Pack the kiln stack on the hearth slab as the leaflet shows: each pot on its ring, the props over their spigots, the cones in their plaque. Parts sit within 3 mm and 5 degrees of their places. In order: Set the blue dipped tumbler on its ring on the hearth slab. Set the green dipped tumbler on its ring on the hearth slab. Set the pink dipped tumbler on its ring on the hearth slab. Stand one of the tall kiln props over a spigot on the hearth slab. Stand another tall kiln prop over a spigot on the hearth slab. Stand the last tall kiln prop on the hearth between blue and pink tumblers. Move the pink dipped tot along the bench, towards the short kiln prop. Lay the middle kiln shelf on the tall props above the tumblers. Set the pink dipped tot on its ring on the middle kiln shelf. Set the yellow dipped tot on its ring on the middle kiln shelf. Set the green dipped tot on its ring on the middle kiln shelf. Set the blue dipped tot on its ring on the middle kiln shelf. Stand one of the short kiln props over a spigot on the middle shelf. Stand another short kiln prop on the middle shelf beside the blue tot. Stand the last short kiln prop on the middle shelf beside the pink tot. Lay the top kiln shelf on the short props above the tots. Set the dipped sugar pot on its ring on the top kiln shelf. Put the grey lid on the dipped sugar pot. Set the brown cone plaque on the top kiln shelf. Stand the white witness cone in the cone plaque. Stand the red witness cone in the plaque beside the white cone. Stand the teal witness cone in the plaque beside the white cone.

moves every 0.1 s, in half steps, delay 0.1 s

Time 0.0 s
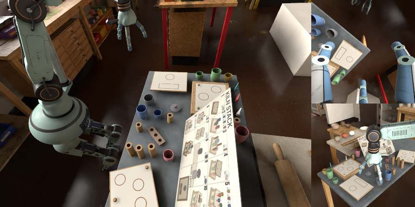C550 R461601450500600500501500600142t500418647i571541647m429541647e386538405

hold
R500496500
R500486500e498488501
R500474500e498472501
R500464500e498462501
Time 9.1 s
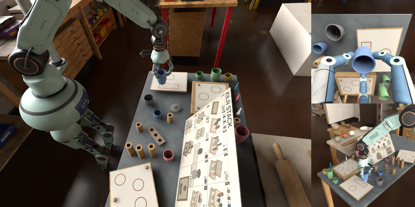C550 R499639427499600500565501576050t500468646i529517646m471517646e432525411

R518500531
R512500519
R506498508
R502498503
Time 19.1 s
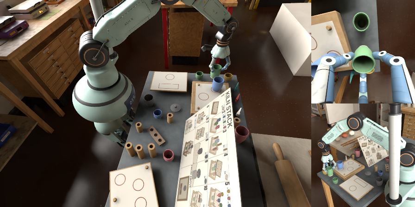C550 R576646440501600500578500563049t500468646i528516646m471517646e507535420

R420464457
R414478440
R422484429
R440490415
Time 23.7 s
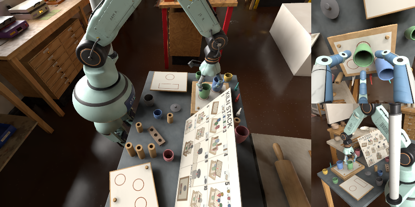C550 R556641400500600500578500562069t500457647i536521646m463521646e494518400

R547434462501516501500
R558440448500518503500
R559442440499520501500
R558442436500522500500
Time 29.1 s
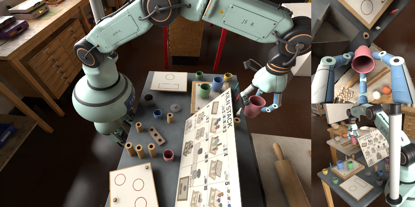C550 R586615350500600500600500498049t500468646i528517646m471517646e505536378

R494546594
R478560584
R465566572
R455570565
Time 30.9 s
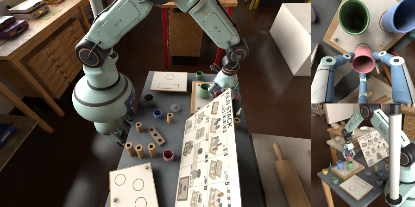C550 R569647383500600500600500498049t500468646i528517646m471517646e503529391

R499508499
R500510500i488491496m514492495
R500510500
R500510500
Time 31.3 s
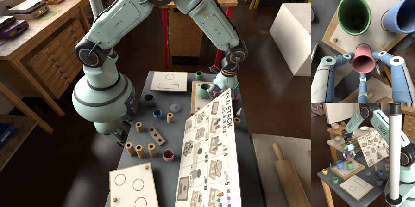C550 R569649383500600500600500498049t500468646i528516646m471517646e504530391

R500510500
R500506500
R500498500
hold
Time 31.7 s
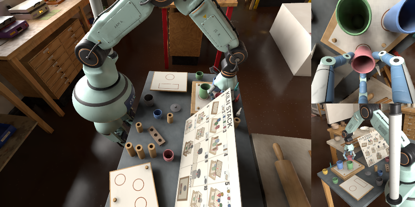C550 R569650382500600500600500498049t500468646i529516646m471517646e504530391

R500500500
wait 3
Rt500506499i493496498m507496498
Rt500501500i499500500m501500500
Rt500498500i502501500m498501500
Rt500496500i504502500m497502500
Rm497502500
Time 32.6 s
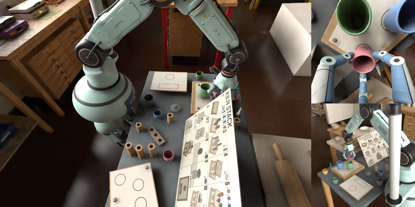C550 R569650382500600500600500498053t500466647i530517646m470518646e504530391

Rt500497500i502501500
Rt500498500m499500500
Rt500498500
R500492500t500496500i503502500m497501500
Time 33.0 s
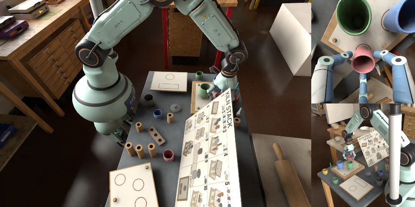C550 R569650382500600500600500498059t500462647i533518646m467519646e504530391

R497474500
R484456502500502500500t500505500i496498500m504498500
R463446504500504500500t500505500i496498500m504498500
R439450506500508500500t500505500i496498500m504498500
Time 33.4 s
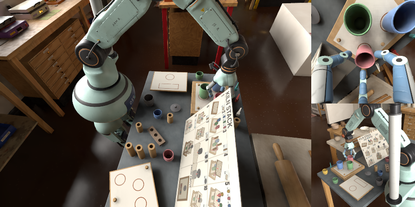C550 R565641383500600500600500496056t500464647i531518646m468518646e499523392

R418464505500512500500t500505500i496498500m504498500
R401478503500516500500i496498500m504498500
R397488499501516501500t500504499i496498499m504497499
R398494491500516503500t500501500i498499500m502499500
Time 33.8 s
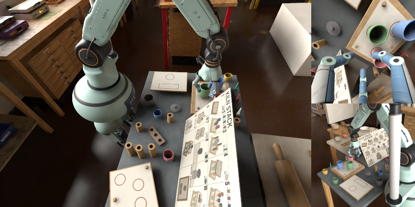C550 R545636383501600501599499486047t500469647i527516646m473516646e485510393

R398498483500518503500
R398502477499518501500i500500501
R402504470499518501500
R406504460500518503500
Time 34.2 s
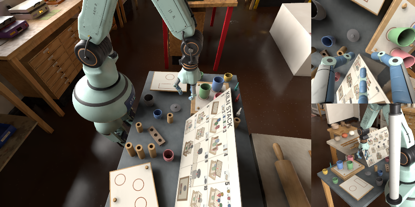C550 R523636378501600500596499472046t500469647i527516647m473516646e474503391

R411504451501520501500
R416506443500520500500
R420506436499520501500
R427504428499520501500
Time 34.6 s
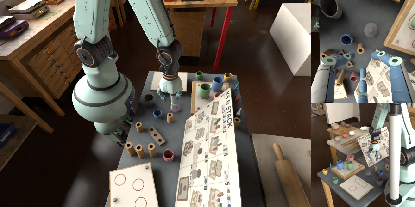C550 R504637366501600501591499458046t500469647i527516647m473516646e465500387

R437504421499518501500
R444506414499518501500
R452506411499518501500
R458506405497518503500
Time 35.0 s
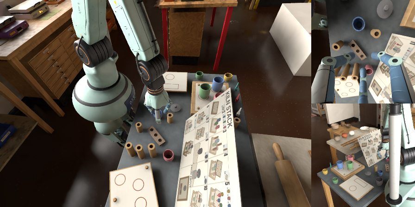C550 R491638348501600501584499446046t500469647i527516647m473516646e461500378

R462506401497518503500
R472506407499514501500
R479508417499512501500
R487510435499510501500
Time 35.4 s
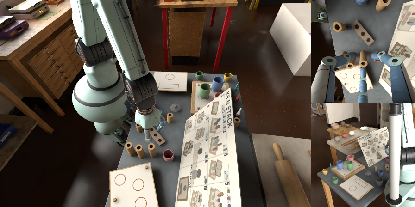C550 R484640328500600501577500436046t500469647i527516647m473516646e460504367

R495516459
R498516479499502501500
R500512492
R500506497
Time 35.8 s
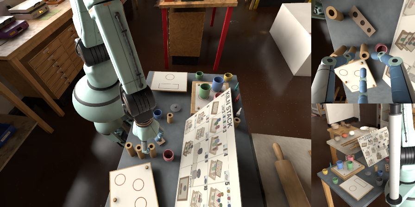C550 R483643322500600500575501434046t500469647i527516647m473516646e461507362

hold
hold
R503518500
R504536498
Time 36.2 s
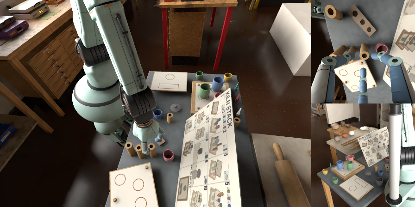C550 R484645322500600500575500434046t500469647i527516647m473516646e462508361

R504540498499502499500
R504538498t500505500i495497500m504498500
R500530500
R500520500t500505500i495497500m504497500
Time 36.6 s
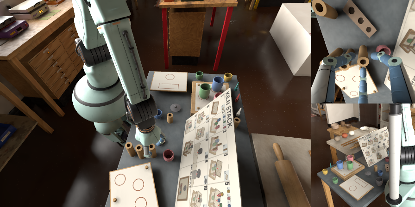C550 R484653322500600500575500434039t500473647i524514647m476514646e466512356

Rt500505500i495497500m504497500
R500502500t500505500i495497500
Rt500505500i495497500m504498500
Rt500505500i495497500m504498500
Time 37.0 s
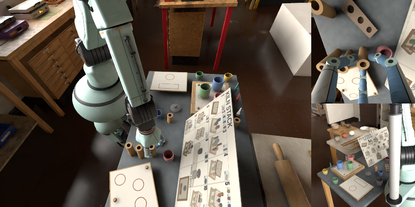C550 R484654322500600499575499434028t500479647i518511647m480512646e466513355

Rt500505500i495497500
Rt500502499i497498498m502499499
Rt500505497i493495496m506496497
R500502500t500508496i489493494m510494495
Rt500509496i488493494m511494495
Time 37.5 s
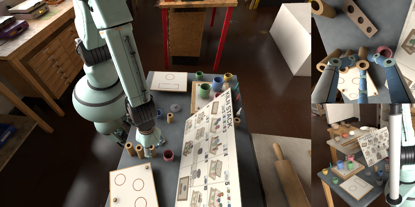C550 R484654322500600500575499434024t500481646i516510647m481511646e466513355

hold
R500490500t500506498i492496496m507496497
R500472500
R500452500
R500434500
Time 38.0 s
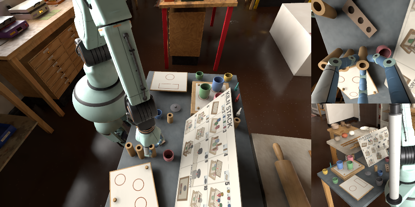C550 R484650322500600499575499434024t500481647i516510647m481511646e464510359

R507420507500496500500t500507497i491494496m508496497
R517414517501492501500i490494495m510495496
R535424533501486501500t500508496i489493494m511494495
R555450549500478500500
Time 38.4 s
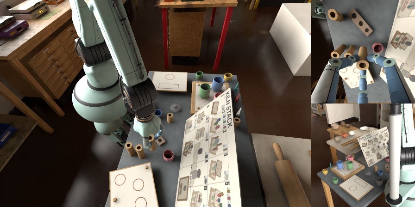C550 R487632324500600499578499437024t500481647i516510647m481511646e458501372

R567472560500472500500
R570488566503470500500
R573494569503470500500
R573496569501470499500
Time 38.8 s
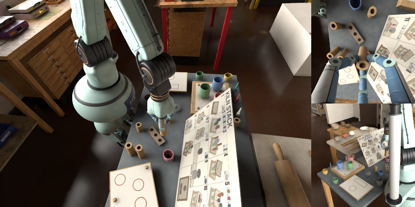C550 R501627338500600500589500455023t500481646i516510646m481511646e461500380

R573496569501470499500
R574496570501470499500
R574498570501470499500
R574498570501468499500
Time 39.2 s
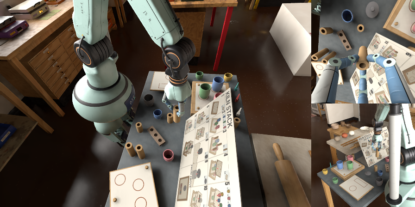C550 R517626353500600499597500476023t500481646i516510646m481511646e467501385

R573498569501470499500
R571502567501470499500
R568518565501470499500
R565538562503472500500
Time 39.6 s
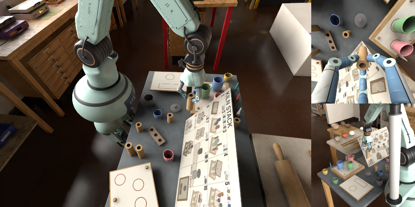C550 R533626369500600499600500499023t500481646i516510646m481511646e475504389

R555552552503478500500
R542556540501484499500
R526550525500488497500
R512538511
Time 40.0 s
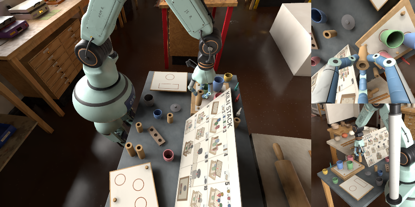C550 R544637379500600500599500514023t500481646i516510646m481510646e487512391

R504528504501498499500
R501516501i490494495
hold
R499502499
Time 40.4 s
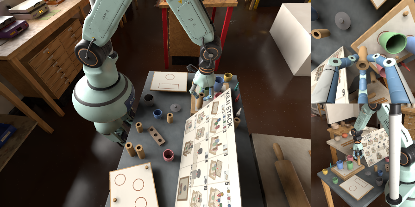C550 R545642380500600500599500516023t500481646i516510646m481510646e489514391

R499500499
hold
hold
R497500500497500500500
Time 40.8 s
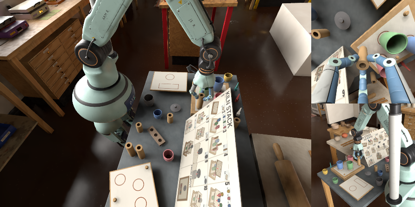C550 R545642380500600500599500516023t500481646i516510646m481510646e489514391

R494502503493500499500
R493502504493500499500
R494502503496500499500
R499502501
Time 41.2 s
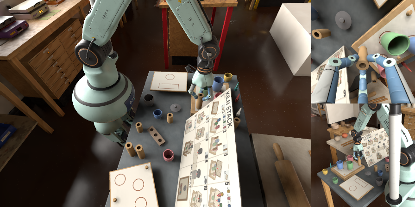C550 R544643381501600496599499516023t500481646i516510646m481510646e489513392

R500506500
R500510500
R500512500
R500510500
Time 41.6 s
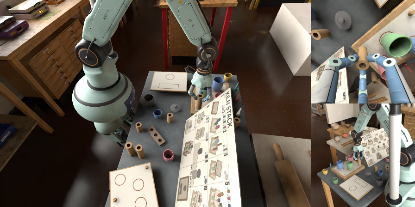C550 R544645381501600496599499516023t500481646i516510646m481510646e490514392

R500510500
R500510500
R500510500m512495495
R500500500
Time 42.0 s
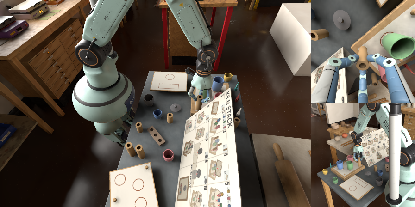C550 R544647381501600496599499516023t500481646i516509646m481510646e491515392

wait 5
Rt500507497i491495496m510495495
Rt500503499i496498498m505498498
Rt500499500i501500500m499500500
Rt500497500i502501500m498501500
Rt500496500i503502500m497502500
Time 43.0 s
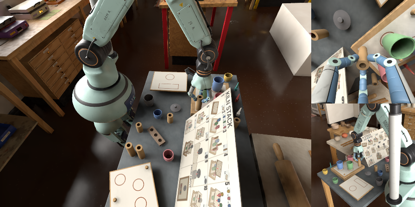C550 R544647381501600496599499516027t500479646i518510647m480512646e491515392

hold
hold
Rt500499500i502501500m500500501
Rt500497500i503502500m499500500
R500486500t500496500i504502500m498501500
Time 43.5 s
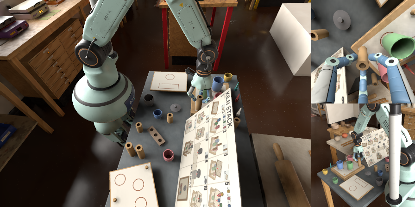C550 R544647381501600496599499516033t500475646i521512647m478513647e491515392

R500468500t500497500
R494448494t500495500i505502500m496502500
R487434490500502500500
R463444476500506500500
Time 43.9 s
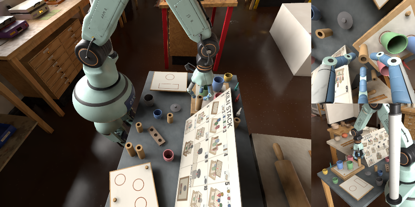C550 R542636379502600496599499516043t500470646i526515647m475515646e484509392

R435474458501508501500i501501500
R421494447501510501500
R418502444501510501500
R414506443501510501500
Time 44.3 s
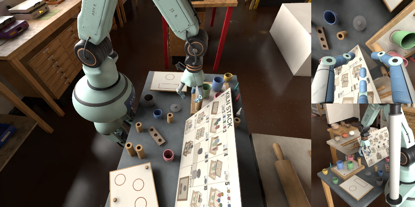C550 R526633369501600497600499509045t500469646i527515647m474515646e473503389

R415508444501510501500
R415508444500510503500
R418508444499510501500
R415508444499510501500
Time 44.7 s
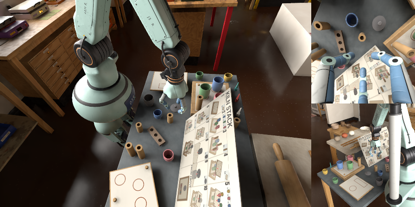C550 R507635356501600498600499501045t500469646i527515647m474515646e466501384

R416508446500510503500
R415508444501510501500
R416508443500510500500
R418508444500510503500
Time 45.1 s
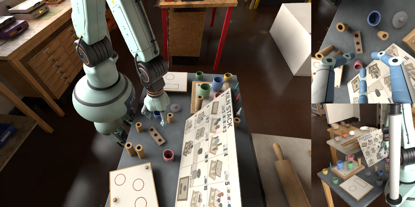C550 R489637344501600499600499494045t500469646i527515647m474515646e459499378

R418510444500510503500
R415510444500510503500
R414510443499510501500
R424510450499510501500
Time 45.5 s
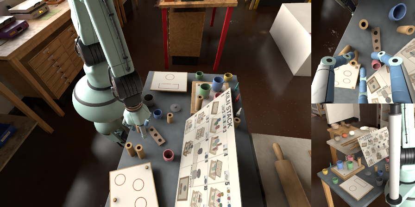C550 R470639332501600500599499486045t500469646i527515647m474515646e453500370

R437510456500508503500
R454514467500504503500
R471518478499504501500
R487516490499502501500
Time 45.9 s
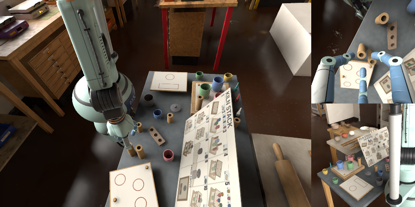C550 R460642324500600500598500482045t500469646i527515647m474515646e450502364

R497510497
R500506500
hold
hold
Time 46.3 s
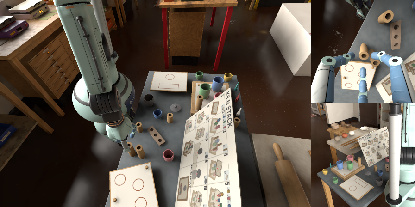C550 R459643324500600500598500482045t500469646i527515647m474515646e451503362

R501518499
R503534500
R504540498
R503538500t500504500i496498500m504498500
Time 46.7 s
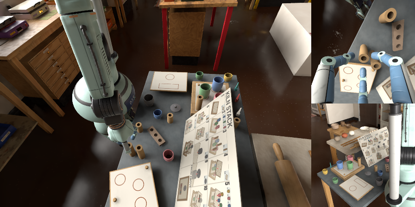C550 R460649324500600500598501482045t500469646i527515647m474515646e453507357

R500530500
R500520500t500504500i496497500m504498500
R500508500t500504500i496497500m504498500
R501504501t500504500i496497500m504498500
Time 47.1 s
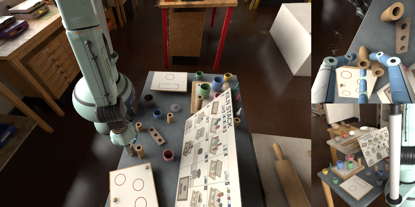C550 R460654324500600500598500482035t500474646i522513647m478513646e454510353

Rt500504500i496498500m504498500
Rt500504500i495498500m504497500
Rt500504500i495498500m504497500
Rt500504500i499500500m500499500
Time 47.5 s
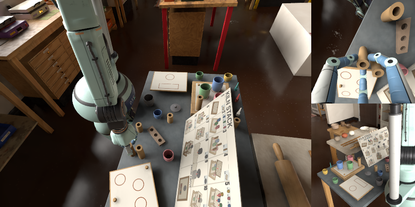C550 R460654324500600500598500482026t500479646i518510647m482510647e455510353

Rt500501500i498499499m502499499
Rt500503499i493496497m507496497
R499498499t500506497i489493495m511494495
R500482500t500508496i488493494m512493494
